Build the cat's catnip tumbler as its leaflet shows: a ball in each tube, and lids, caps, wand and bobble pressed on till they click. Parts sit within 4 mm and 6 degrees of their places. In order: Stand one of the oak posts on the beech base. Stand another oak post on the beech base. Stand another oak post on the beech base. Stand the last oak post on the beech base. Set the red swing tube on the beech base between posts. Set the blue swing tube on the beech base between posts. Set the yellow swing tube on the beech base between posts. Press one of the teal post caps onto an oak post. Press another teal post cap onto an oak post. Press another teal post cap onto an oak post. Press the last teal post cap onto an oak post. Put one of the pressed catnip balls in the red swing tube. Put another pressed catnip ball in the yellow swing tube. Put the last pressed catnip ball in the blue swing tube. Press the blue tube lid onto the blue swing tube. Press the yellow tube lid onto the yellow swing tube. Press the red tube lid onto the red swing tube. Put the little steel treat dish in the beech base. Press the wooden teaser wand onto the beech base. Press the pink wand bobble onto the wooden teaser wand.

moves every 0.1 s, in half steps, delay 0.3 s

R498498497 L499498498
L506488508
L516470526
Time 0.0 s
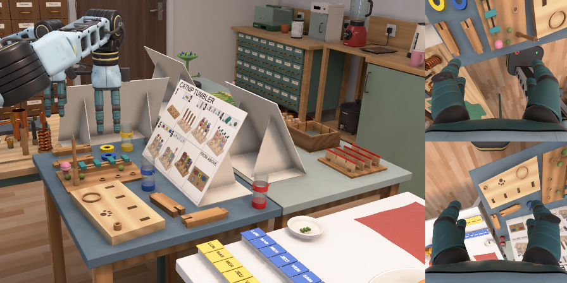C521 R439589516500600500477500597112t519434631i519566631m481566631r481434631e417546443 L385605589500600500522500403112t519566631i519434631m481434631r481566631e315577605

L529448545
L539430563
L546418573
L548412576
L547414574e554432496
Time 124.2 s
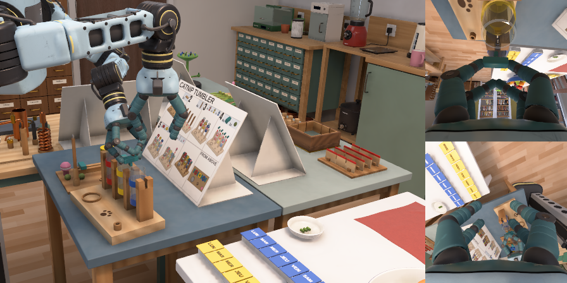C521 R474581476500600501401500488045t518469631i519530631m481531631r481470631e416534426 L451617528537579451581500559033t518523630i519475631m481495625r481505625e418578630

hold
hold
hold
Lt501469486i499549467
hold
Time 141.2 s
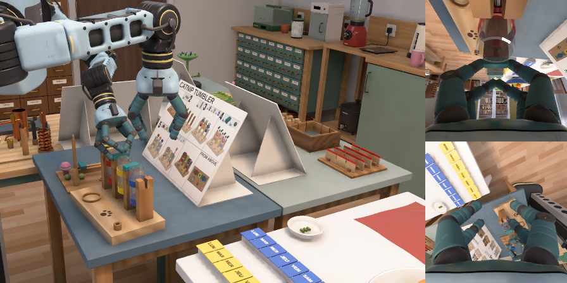C521 R474581476500600501401500488045t518469631i519530631m481531631r481470631e416535426 L441622543537578449580501560033t519524630i519475631m481495625r481505625e405579646

hold
hold
L498504501
L498508501t500475490i500539481m500521486r500479487
Lt500491498i500515496m500507496r500493496
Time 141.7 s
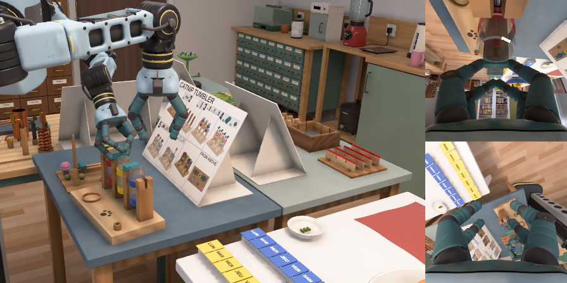C521 R474581476500600501401500488045t518469631i519530631m481531631r481470631e416535426 L441622543537578449580501560033t519524630i519475631m481495625r481505625e405579646

L497504502t500501500i500499500m500499500r500501500
Lt500503500i500497500m500497500r500503500
Lt500505500i500495500m500496500r500504500
Lt500510501i500491500m500481504r500518504
Lt500510501i500493500m500479505r500521505
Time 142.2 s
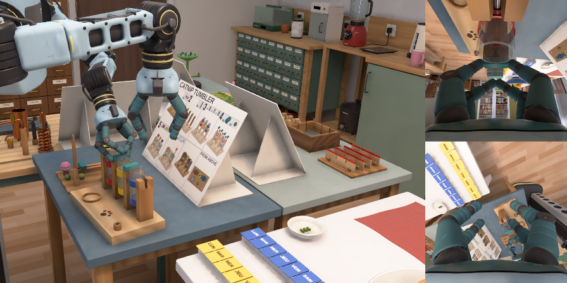C521 R474581476500600501401500488045t518469631i519530631m481531631r481470631e416535426 L441623543537578449580501560035t519525630i519473631m481494626r481506625e404579646

Lt500504501i500498500m500480504r500519504
Lt500499500m500488502r500512502
Li500502500m500493501r500507501
L498494501
L497468502503504500500e517482503
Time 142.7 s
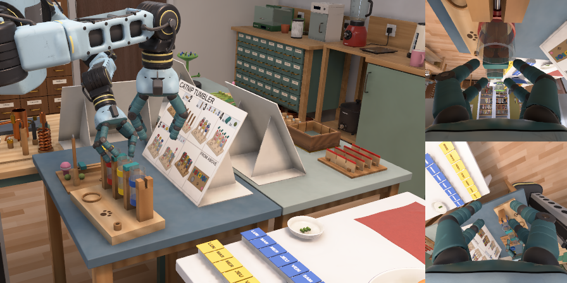C521 R474581476500600501401500488045t518469631i519530631m481531631r481470631e416535426 L441623543537578449580501560053t519535631i519465631m481477630r481522629e404579646

L496442508506512501500e529464509
L493428532513524501500m500499500e527438528
L491434560520538501500t500499500i500502500m500501500r500499500
L486458588524552500500i500501500m500499500r500501500
L481486606526564502500m500499500
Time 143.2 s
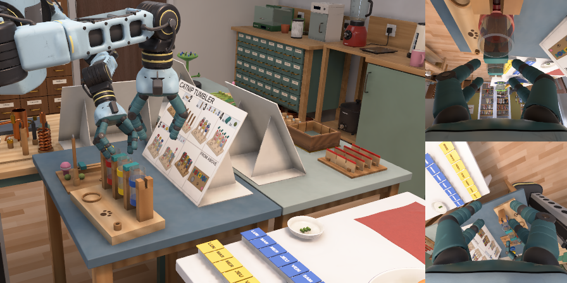C521 R474581476500600501401500488045t518469631i519530631m481531631r481470631e416535426 L441620543537578449581501559050t519533631i519467631m481468631r481531631e406577647

L480510611525570504500m500499500r500501500
L482526610522572504500
L485536604519574506500
L486542598515576507500
L485546594509576509500
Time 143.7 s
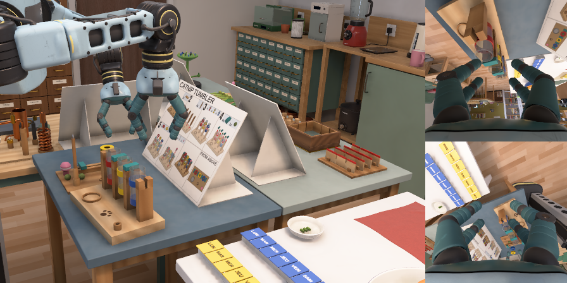C521 R474581476500600501401500488045t518469631i519530631m481531631r481470631e416534426 L438612558521585452595494530048t519532631i519468631m481468631r481532631e404561659

L485550594504578509500
L485554594501576509500
L485558594498576511500
L483562595494576512500
L483568595489574512500
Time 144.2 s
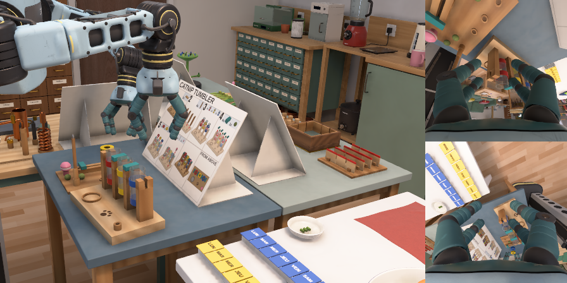C521 R474581476500600501401500488045t518469631i519530631m481531631r481470631e416534426 L434621581490591459596498472048t519532631i519468631m481467631r481532631e397556664

L484572592486568512500
L485572586486560512500
L486562566489546508500
L489550547492530506500
L493530525497516502500
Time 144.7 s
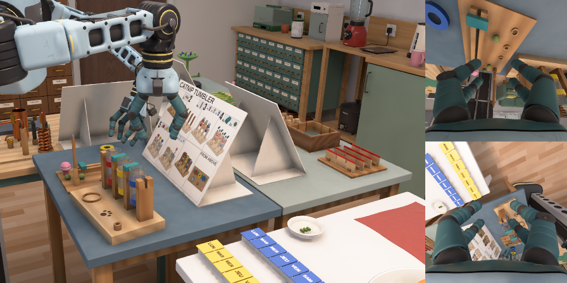C521 R474581476500600501401500488045t518469631i519530631m481531631r481470631e416534426 L431634600463587467569502427048t519532631i519468631m481468631r481532631e396558664

L496514512498508501500
hold
hold
hold
hold
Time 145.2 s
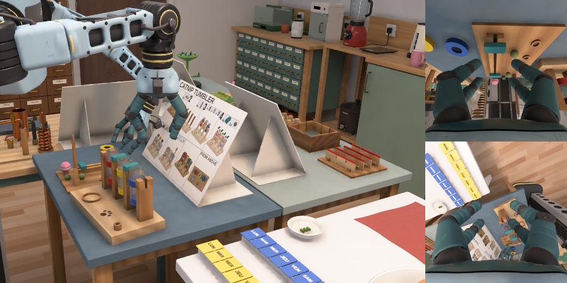C521 R474581476500600501401500488045t518469631i519530631m481531631r481470631e416534426 L429643610452583471551500414048t519532631i519468631m481468631r481532631e398562662

hold
hold
hold
L499500498
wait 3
L496520501502500499500
L493538500
L492546499
L492540499t500494500i500506500m500506500r500494500
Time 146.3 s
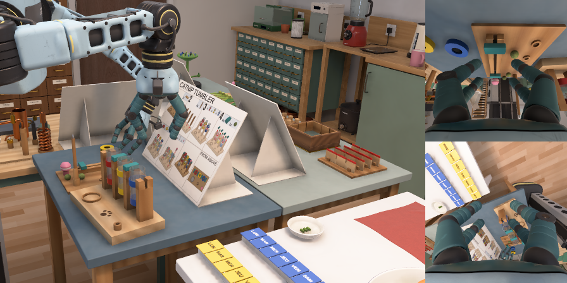C521 R474581476500600501401500488045t518469631i519530631m481531631r481470631e416534426 L429644610452583472550500414048t519532631i519468631m481468631r481532631e398562661

L494526499t500497500i500505499m500505500r500496500
Lt500487497i500521494m500521495r500479495
Lt500495500i500505500m500505500r500496500
Lt500499501i500498501m500504501r500497501
Lt500496500i500507499m500503500r500497500
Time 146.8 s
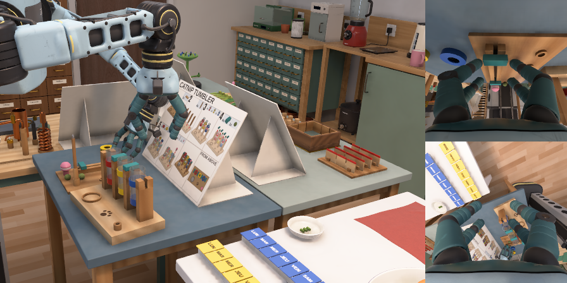C521 R474581476500600501401500488045t518469631i519530631m481531631r481470631e416534426 L428651610452583472550500414041t519529631i519471631m481471631r481529631e399565659

Lt500483495i500528490m500524491r500476491
Lt500472488i500544477m500539477r500461478
L497496500t500469484i500547471m500538473r500462474
L497476500500498500500t500467484i500548470m500527480r500472480e501484509
L499452496502494499500i500549469
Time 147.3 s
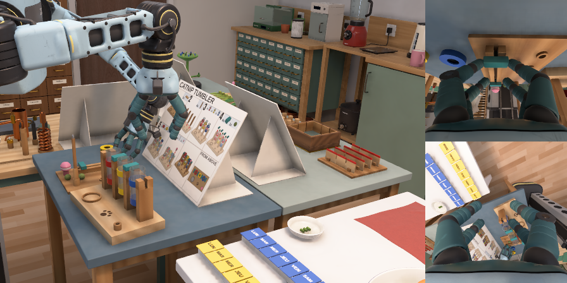C521 R474581476500600501401500488045t518469631i519530631m481531631r481470631e416534426 L428652610452583472550500414036t519526631i519473631m481480630r481520630e399565659

L505424479505484497500
L513406459511474495500m500527480
L521400432514462492500
L527404410514454492500
L533414394513446491500
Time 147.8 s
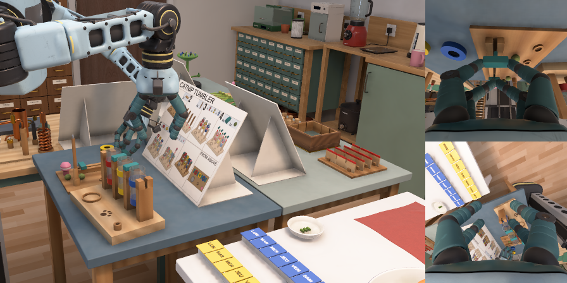C521 R474581476500600501401500488045t518469631i519530631m481531631r481470631e416535426 L428645609454584472553501415033t519523630i519475631m481495625r481505625e398562662

L536424384512440489500
L537432379509436489500
L538438376508432490500
L538444373503430490500
L540450372500428490500e564500448
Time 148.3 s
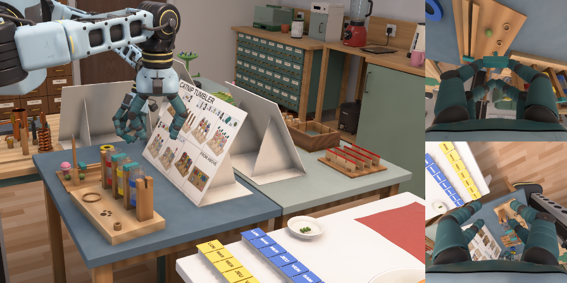C521 R474581476500600501401500488045t518469631i519530631m481531631r481470631e416535426 L435627591470590468578504437033t519523630i519475631m481495625r481505625e401557662

L540456369496428491500e567502438
L540460369493428493500
L542464368490428492500
L542468368487430492500
L542472365483432493500
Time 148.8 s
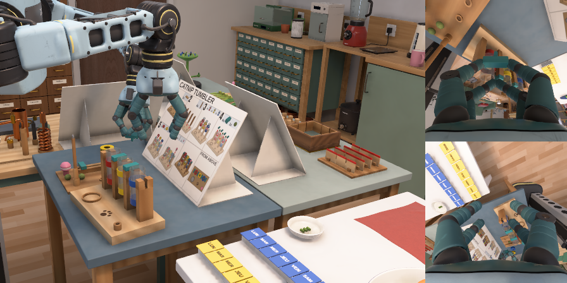C521 R474581476500600501401500488045t518469631i519530631m481531631r481470631e416535426 L444616564493593463598500482033t519523630i519475631m481495625r481505625e413557653

L541478364481436494500
L542488365479442495500
L543498370479448495500
L536514387482456495500e518530397
L529528409485464496500
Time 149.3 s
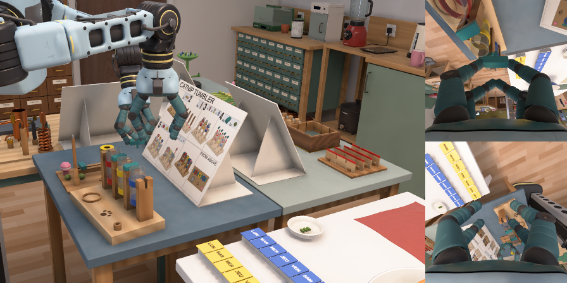C521 R474581476500600501401500488045t518469631i519530631m481531631r481470631e416535426 L454610537517589458595497531033t519523630i519475631m481495625r481505625e426561634

L517540444489478495500
L508544473493488497500
L501534494
hold
hold
